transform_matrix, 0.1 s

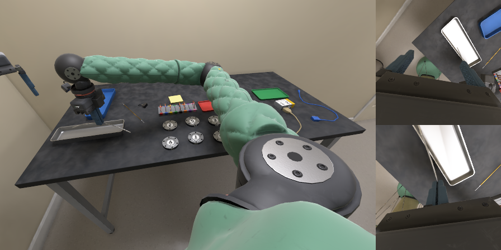R 684 -183 110, 0 0 -100, 56 -83 0, 2. L 788 -10 249, 0 0 -100, 0 -100 0, 110. Camera 119 -66 493, 49 -57 -66, -76 -66 1
right matrix: 0.825 0.565 -0.001 0.684 0.565 -0.825 0.002 -0.183 0.000 -0.002 -1.000 0.110; gripper: 0.002
left matrix: 1.000 0.000 -0.002 0.788 0.000 -1.000 0.002 -0.010 -0.002 -0.002 -1.000 0.249; gripper: 0.110

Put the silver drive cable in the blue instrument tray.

right matrix: 0.911 0.413 -0.002 0.720 0.413 -0.911 0.003 -0.197 0.000 -0.004 -1.000 0.131; gripper: 0.000
left matrix: 1.000 0.000 -0.001 0.788 0.000 -1.000 0.002 -0.010 -0.001 -0.002 -1.000 0.249
